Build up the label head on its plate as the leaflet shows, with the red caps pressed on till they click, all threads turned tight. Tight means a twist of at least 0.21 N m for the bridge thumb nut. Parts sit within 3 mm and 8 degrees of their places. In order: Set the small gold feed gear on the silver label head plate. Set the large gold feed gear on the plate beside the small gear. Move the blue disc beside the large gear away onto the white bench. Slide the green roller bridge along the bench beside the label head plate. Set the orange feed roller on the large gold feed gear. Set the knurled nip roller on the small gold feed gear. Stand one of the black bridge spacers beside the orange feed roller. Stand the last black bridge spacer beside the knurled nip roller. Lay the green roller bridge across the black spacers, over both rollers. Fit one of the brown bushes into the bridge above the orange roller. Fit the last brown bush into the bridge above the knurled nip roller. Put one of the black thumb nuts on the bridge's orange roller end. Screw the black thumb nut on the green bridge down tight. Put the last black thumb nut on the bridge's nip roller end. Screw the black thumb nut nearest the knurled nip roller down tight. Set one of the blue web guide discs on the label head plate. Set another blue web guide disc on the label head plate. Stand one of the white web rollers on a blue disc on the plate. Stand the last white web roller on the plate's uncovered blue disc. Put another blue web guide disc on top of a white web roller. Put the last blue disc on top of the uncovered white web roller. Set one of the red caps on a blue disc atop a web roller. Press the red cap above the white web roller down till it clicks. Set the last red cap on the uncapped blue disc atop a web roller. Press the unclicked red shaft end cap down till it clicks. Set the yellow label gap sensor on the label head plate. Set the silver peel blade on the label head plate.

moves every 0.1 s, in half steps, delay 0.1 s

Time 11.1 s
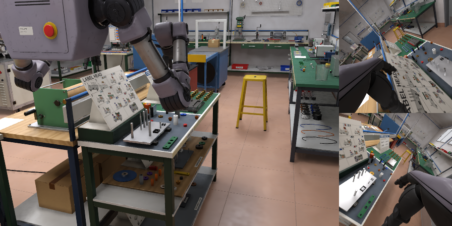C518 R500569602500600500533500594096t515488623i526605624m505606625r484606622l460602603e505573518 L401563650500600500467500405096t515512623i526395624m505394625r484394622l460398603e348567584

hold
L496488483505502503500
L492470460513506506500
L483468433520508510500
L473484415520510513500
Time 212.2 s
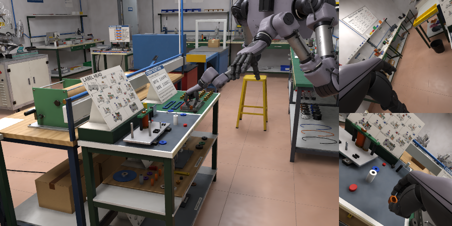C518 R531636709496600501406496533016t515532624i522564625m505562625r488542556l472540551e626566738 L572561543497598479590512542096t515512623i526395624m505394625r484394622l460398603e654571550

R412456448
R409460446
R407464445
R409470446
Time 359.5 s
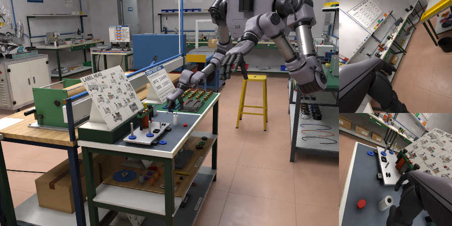C518 R506641692502600496414500449023t516520608i523572610m505544574r489540566l473537559e586562751 L562561545500598479584512553096t515512623i526395624m505394625r484394622l460398603e642571561

R499544497
R499546497
R497534501
R499520502
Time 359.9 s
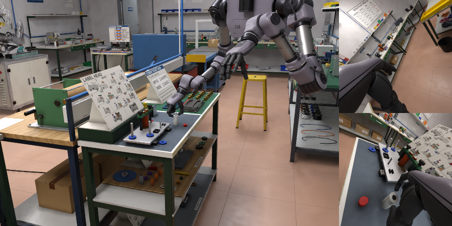C518 R506649692502600497414500448023t516520608i523572610m505544574r489540566l473537559e587565746 L562561545500598479584512553096t515512623i526395624m505394625r484394622l460398603e642571562

hold
hold
Rt500502500i500498500
Rt500506500i500495500
Rt500509500i499491500
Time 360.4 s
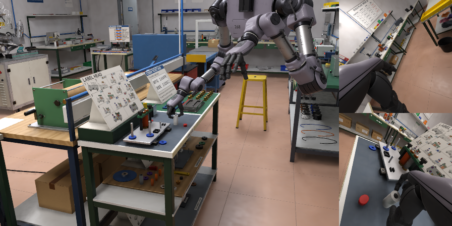C518 R506650692502600497414500449022t516521608i523571610m505544574r489540566l473537559e587566745 L562561545499598479584512553096t515512623i526395624m505394625r484394622l460398603e642571562

Rt500510500i500495500
Ri500495500
Rt500496500i500498499
Rt501498499i500494497m500500498r500500498l500500498
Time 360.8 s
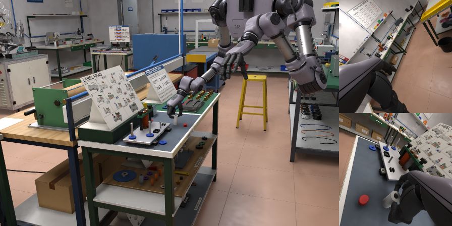C518 R506650692502600497414500449012t515528609i523566611m505544574r489540566l473537559e587566745 L562561545500598479584512553096t515512623i526395624m505394625r484394622l460398603e642571561

Rt501502497i499491495m500500497r500500497
Rt501506497i500493497m500500497l500500497
Rt501509497i500492498m500500497r500500497
Rm500500497r500500497l500500498
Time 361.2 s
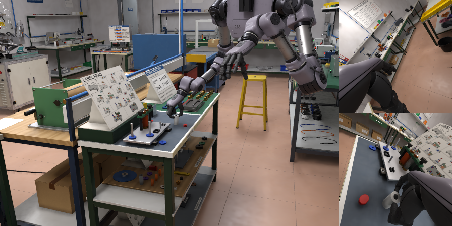C518 R506650692502600497414500449013t515526608i522563609m505544571r489540563l473537557e587566745 L562561545500598479584512553096t515512623i526395624m505394625r484394622l460398603e642571561

Rm500500497l500500498
Ri499491496m500500497r500500497l500500498
R500498500m500500497l500500498
R498484499
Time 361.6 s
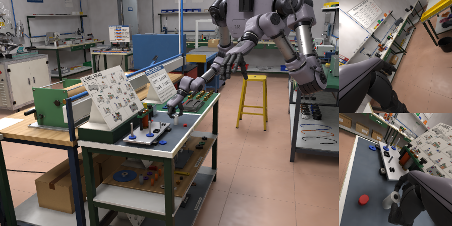C518 R506650692502600497414500449012t515526608i522563610m505544568r489540560l473537555e587566745 L562561545500598479584512553096t515512623i526395624m505394625r484394622l460398603e642571561

R498464496m500500497r500501498l500501498
R493444481
R484430462
R471432440m500501498r500501499l500501499
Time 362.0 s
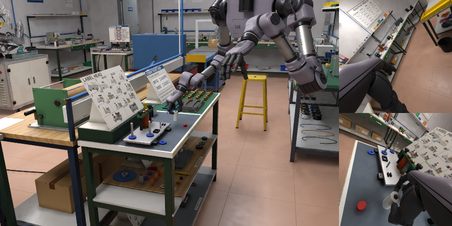C518 R505643691502600497414500449012t515526608i522563610m505544564r488541557l473538552e587565747 L562561545499598479584512553096t515512623i526395624m505394625r484394622l460398603e642571561

R464442426
R457452417
R452458414r500501499l500501499
R447464415
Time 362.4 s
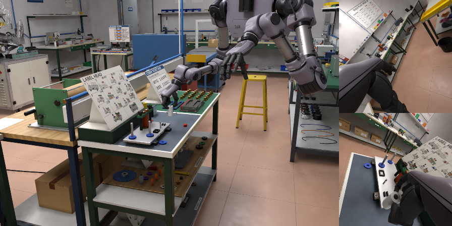C518 R497630674502600497414500449013t515526608i522563610m505545562r488542557l472539552e583572738 L562561545500598479584512553096t515512623i526395624m505394625r484394622l460398603e642571562

R444468416
R440472418
R435476419
R433480423
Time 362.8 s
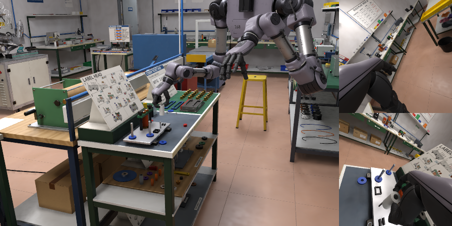C518 R485624657502600497414500448013t515526608i522563610m505545562r488543556l472540551e575582716 L562561545500598479584512553096t515512623i526395624m505394625r484394622l460398603e642571562

R431482426
R427484429
R423484431
R421486434
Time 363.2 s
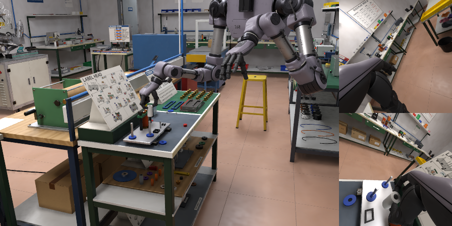C518 R470620641502600497414500448013t515526608i522563610m505545562r488543556l472540551e560584697 L562561545500598479584512553096t515512623i526395624m505394625r484394622l460398603e642571562

R421490441
R427494450
R438496459
R459500472
